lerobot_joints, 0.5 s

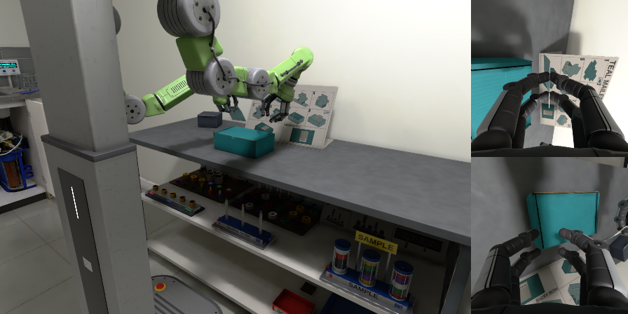R joints 5 23 45 41 139 157 32, 584 -134 164, -13 42 -90, 9 91 41, 30, tips 19 -23 146, 18 23 147, -18 23 147, -18 -23 146. L joints -26 -21 52 86 129 86 4, 588 72 180, 78 9 -62, 62 6 78, 0, tips 18 5 145, 18 -6 145, -18 -5 145, -18 6 145. Torso joints 725. Base. Camera -468 -758 421, 75 57 -34, 61 -79 0
{"right_j1.pos": 4.6, "right_j2.pos": 23.0, "right_j3.pos": 44.7, "right_j4.pos": 41.3, "right_j5.pos": 139.1, "right_j6.pos": 157.4, "right_j7.pos": 31.6, "right_grip.pos": 24, "right_thumb_x.pos": 18.6, "right_thumb_y.pos": -23.2, "right_thumb_z.pos": 146.3, "right_index_x.pos": 18.4, "right_index_y.pos": 22.9, "right_index_z.pos": 146.7, "right_middle_x.pos": -18.4, "right_middle_y.pos": 22.8, "right_middle_z.pos": 146.7, "right_ring_x.pos": -18.4, "right_ring_y.pos": -22.9, "right_ring_z.pos": 146.5, "left_j1.pos": -25.6, "left_j2.pos": -21.2, "left_j3.pos": 52.4, "left_j4.pos": 86.2, "left_j5.pos": 128.8, "left_j6.pos": 86.1, "left_j7.pos": 4.1, "left_grip.pos": 0, "left_thumb_x.pos": 18.5, "left_thumb_y.pos": 5.2, "left_thumb_z.pos": 145.4, "left_index_x.pos": 18.4, "left_index_y.pos": -5.6, "left_index_z.pos": 144.6, "left_middle_x.pos": -18.4, "left_middle_y.pos": -5.1, "left_middle_z.pos": 144.7, "left_ring_x.pos": -18.4, "left_ring_y.pos": 5.6, "left_ring_z.pos": 145.4, "t1.pos": 724.9, "forward.pos": 0.0, "left.pos": 0.0, "turn_left.pos": 0.0}

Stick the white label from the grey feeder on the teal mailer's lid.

{"right_j1.pos": 4.6, "right_j2.pos": 23.0, "right_j3.pos": 44.7, "right_j4.pos": 41.3, "right_j5.pos": 139.2, "right_j6.pos": 157.3, "right_j7.pos": 31.6, "right_grip.pos": 24, "right_thumb_x.pos": 18.5, "right_thumb_y.pos": -23.4, "right_thumb_z.pos": 146.3, "right_index_x.pos": 18.4, "right_index_y.pos": 23.3, "right_index_z.pos": 146.7, "right_middle_x.pos": -18.4, "right_middle_y.pos": 22.5, "right_middle_z.pos": 146.8, "right_ring_x.pos": -18.4, "right_ring_y.pos": -22.7, "right_ring_z.pos": 146.6, "left_j1.pos": -39.1, "left_j2.pos": -20.6, "left_j3.pos": 52.6, "left_j4.pos": 85.5, "left_j5.pos": 123.8, "left_j6.pos": 90.7, "left_j7.pos": 7.3, "left_grip.pos": 0, "left_thumb_x.pos": 18.5, "left_thumb_y.pos": -9.8, "left_thumb_z.pos": 137.1, "left_index_x.pos": 18.4, "left_index_y.pos": 13.0, "left_index_z.pos": 134.5, "left_middle_x.pos": -18.4, "left_middle_y.pos": 13.4, "left_middle_z.pos": 134.5, "left_ring_x.pos": -18.4, "left_ring_y.pos": -16.3, "left_ring_z.pos": 132.4, "t1.pos": 724.9, "forward.pos": 0.0, "left.pos": 0.0, "turn_left.pos": 0.0}
